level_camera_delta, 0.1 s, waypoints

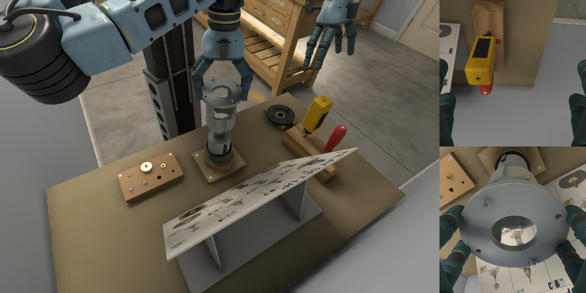R 11 324 404, -1 99 -15, 100 1 0, 83, tips 19 -47 131, 19 52 132, -19 50 132, -19 -49 132. L 303 321 550, 17 95 -25, 83 0 55, 112, tips 19 66 131, 19 -66 131, -19 -66 131, -19 66 131. Base. Camera 1442, 2 80 60, 100 -2 0

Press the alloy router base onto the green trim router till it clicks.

R500531500502498499485t499534495i501446489m501446488r501551489 L499500500500499500500i500500500 B500500500
